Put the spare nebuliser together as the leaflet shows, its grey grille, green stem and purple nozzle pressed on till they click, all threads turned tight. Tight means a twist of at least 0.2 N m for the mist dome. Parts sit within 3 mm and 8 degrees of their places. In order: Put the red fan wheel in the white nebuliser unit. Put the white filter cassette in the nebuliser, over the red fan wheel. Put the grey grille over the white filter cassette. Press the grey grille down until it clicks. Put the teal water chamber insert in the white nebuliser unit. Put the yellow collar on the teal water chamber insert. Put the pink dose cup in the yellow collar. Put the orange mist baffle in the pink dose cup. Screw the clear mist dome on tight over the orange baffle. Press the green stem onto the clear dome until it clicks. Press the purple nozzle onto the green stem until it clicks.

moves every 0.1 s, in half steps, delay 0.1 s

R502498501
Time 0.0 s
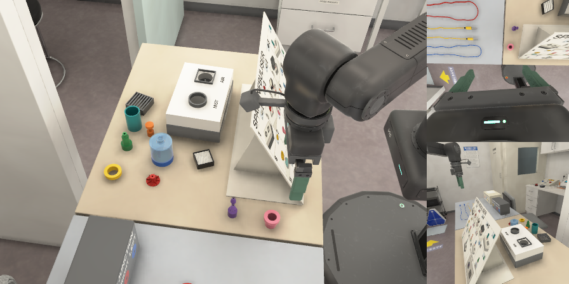C549 R534651371500600500504500600110e614571412

R502492501
R502480501e500482500
R501464504e500464500
R501452504e501456502
R503448503e502458501
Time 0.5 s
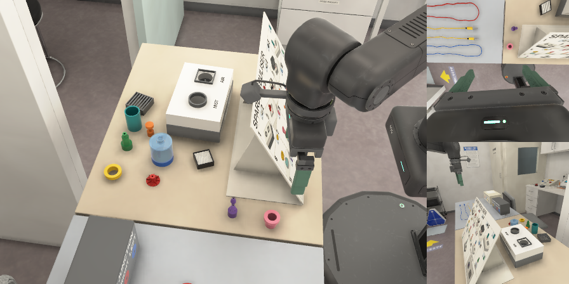C549 R534645371500600500504500600110e614568412

R502454501e502460501
R502464501e500462500
R502476501e498464499
hold
hold
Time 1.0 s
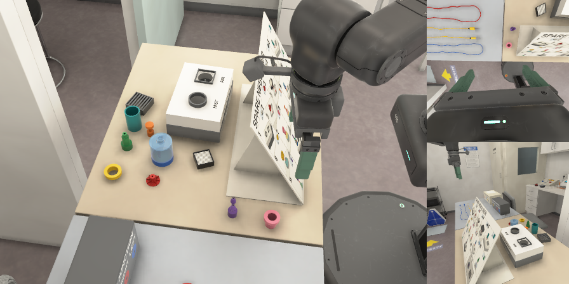C549 R534635371500600500504500600110e614557412

R501500504
hold
hold
B503500500
B514501500
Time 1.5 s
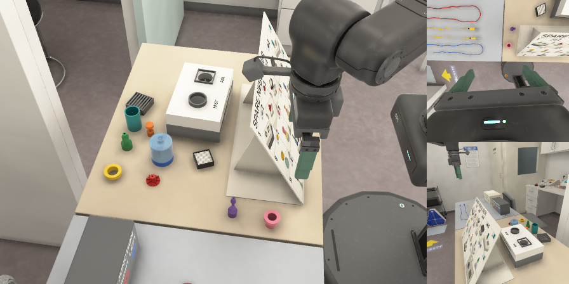C549 R534636371500600500504500600110e614556412

B529503500
B543504501
B551505501
B553505501
B548504500
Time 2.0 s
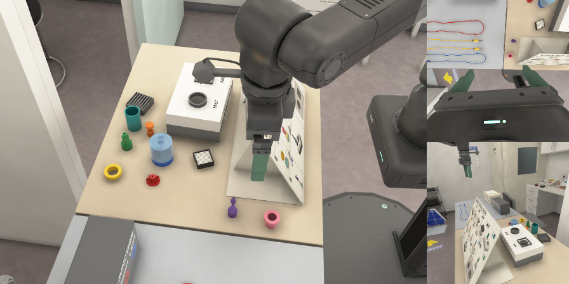C549 R513636370500600500504500600110e597556411

B538503500
B524502500
hold
hold
hold
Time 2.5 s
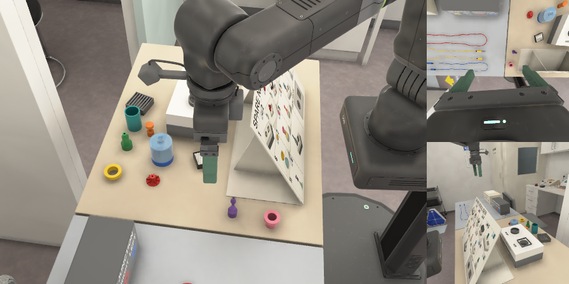C549 R499636369500600500504500600110e579556411

hold
hold
hold
hold
R501500504500500500460
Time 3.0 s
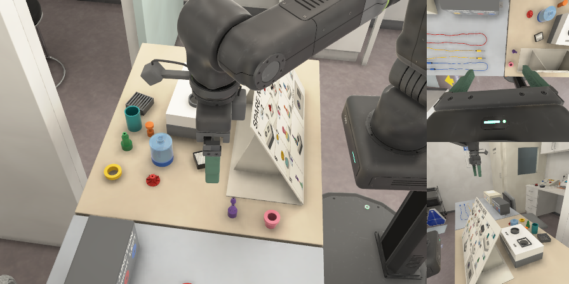C549 R499636369500600500504500600110e579556411

R497506509500506500460
R491516519500512500460
R481538533498522501460
R472558544498532501460
R462576555500538500464
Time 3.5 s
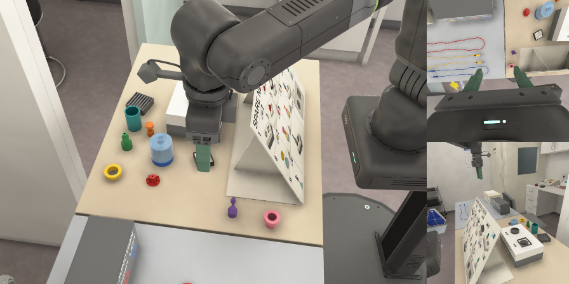C549 R495642374500600500517500599068e577557411

R460588560500542500500
R458594563501544502500
R458594563501544502500
R458594563500544500500
R460594562500544500500
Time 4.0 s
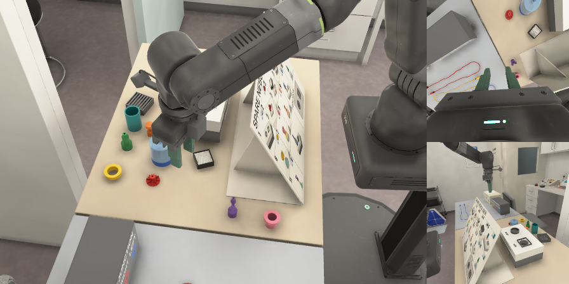C549 R484668390500600500555500584034e564563412

R460594560501542502500
R460594560501542502500
R462596560501542502500
R462596560501542502500
R461596558500542500500
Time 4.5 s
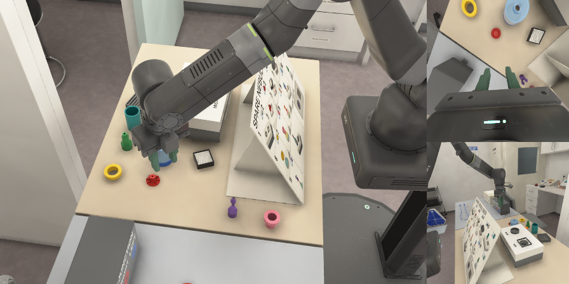C549 R472695407500600500584500554034e545576414

R462594555500540500500
R467586550501534502500
R474572539501528502500
R485552526501518502500
R491532513501510502500
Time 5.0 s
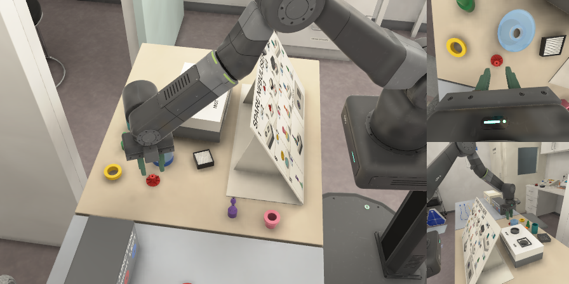C549 R463719420501600500597499524034e529593418

R498512507
hold
hold
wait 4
R502496501
hold
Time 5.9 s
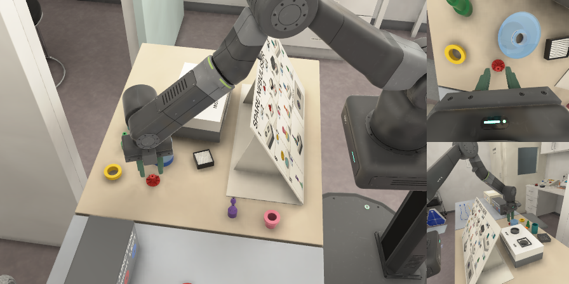C549 R462721421500600500598500522034e527596419

hold
hold
R502504499
R504510499
R504518499
R502524501498500501500
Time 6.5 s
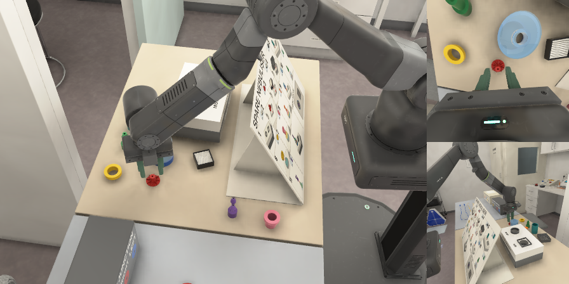C549 R462722421500600500598500522034e527597419

R502520501
R502512501500500500477
R502506499
hold
hold
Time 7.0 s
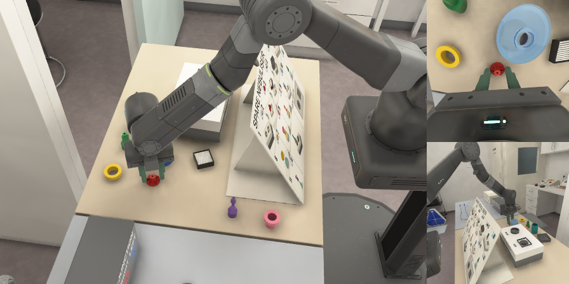C549 R462727421500600500598500522034e525600418

hold
hold
hold
hold
R502486501
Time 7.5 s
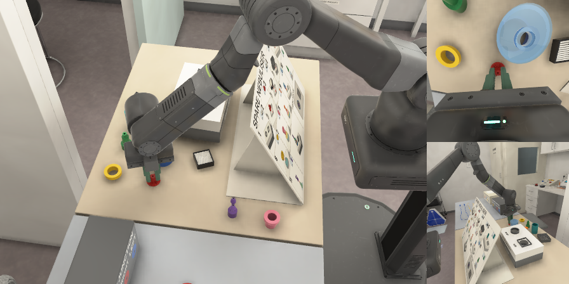C549 R462727421500600500598500522013e525600418

R503468503
R508444506
R519424513
R535410527
R553408543
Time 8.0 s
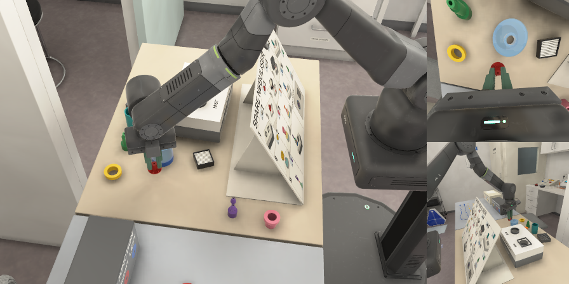C549 R465713423500600500598501522013e530591420

R564418560
R569434575
R570452585
R566464595
R560476603
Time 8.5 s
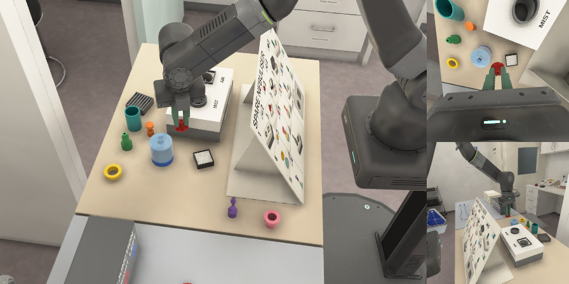C549 R482695442499600500598501522013e546572431

R553486607
R544496612
R535504617499502498500
R525514618
R516520614502500499500
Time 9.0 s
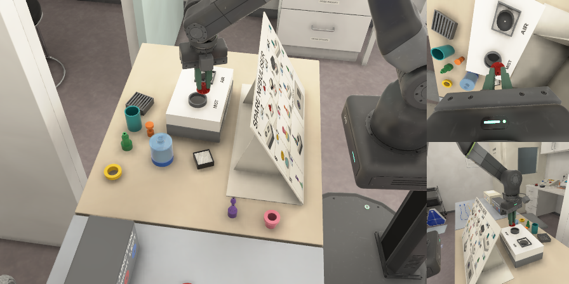C549 R495694473500600499598500521013e553567447

R507526600
R500530582
R497530551
R499524523
R500510506
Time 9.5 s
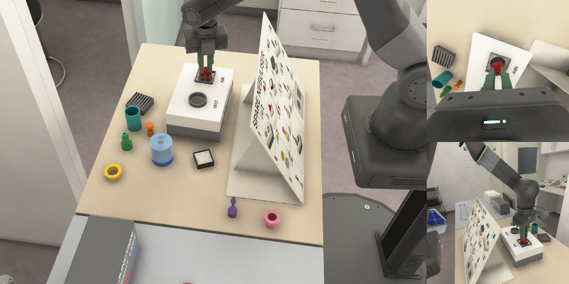C549 R495702495501600499598500521013e547573461

hold
hold
R501500498
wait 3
R503498497
hold
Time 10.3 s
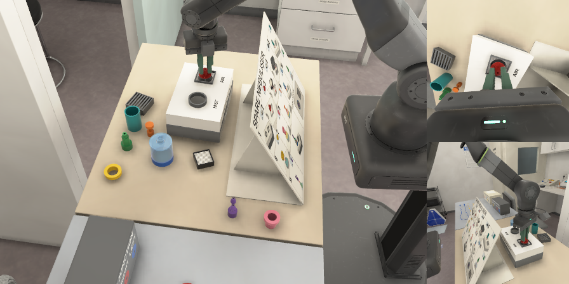C549 R495703496500600500598500521013e546574462

hold
hold
R502508499
R502516499
R502524499
R502530499
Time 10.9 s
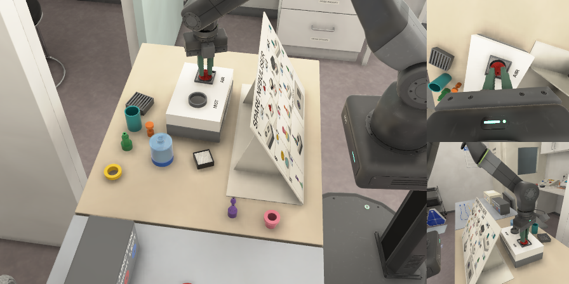C549 R495704496500600500598500521013e545575462

R502528499
R502518499
R501508498
hold
hold
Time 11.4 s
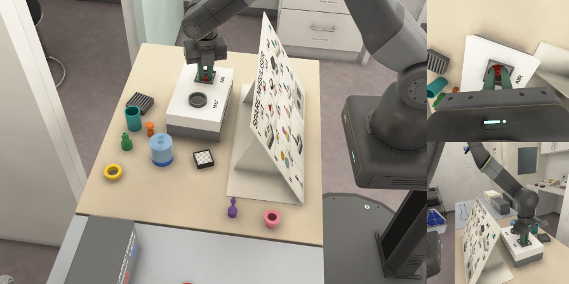C549 R495711496500600500598500521013e542579463

R502498499
hold
hold
hold
R502498499500502500503
hold
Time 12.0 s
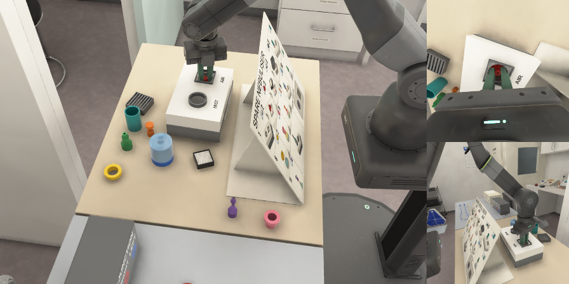C549 R495711496500600500598500521013e542579463

R502494499
R501486498
R501476498
R502464499
R502460499
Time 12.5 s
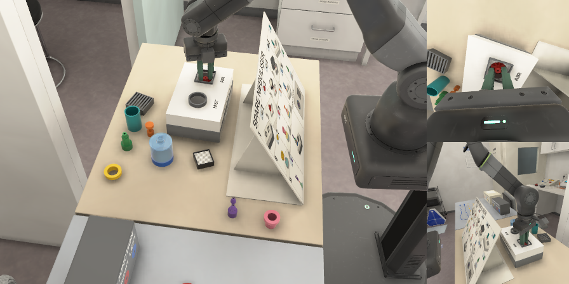C549 R495707496500600500598500520016e543577463

R502470499
R501484498
R501494498
hold
R502498499
hold
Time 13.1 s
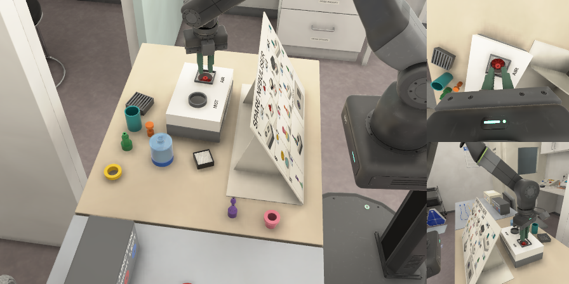C549 R495702496500600500598500520016e547574462

R501494498501498502540
R502484491501498502540
R501476470500500500540
R502472445500498500540
R500476418500496500540
R498482398500496500500
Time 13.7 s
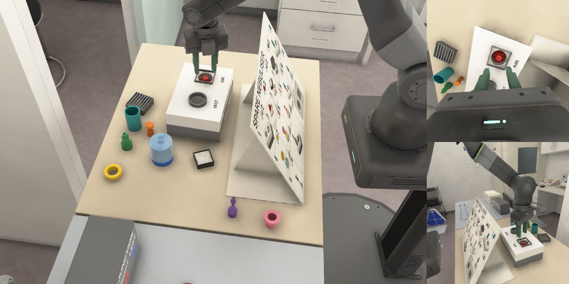C549 R495697489500600500598500522048e550571457

R499492387500496500500
R501502385500496500500
R501518387500496500500
R500532389500496500500
R499548400498496501500
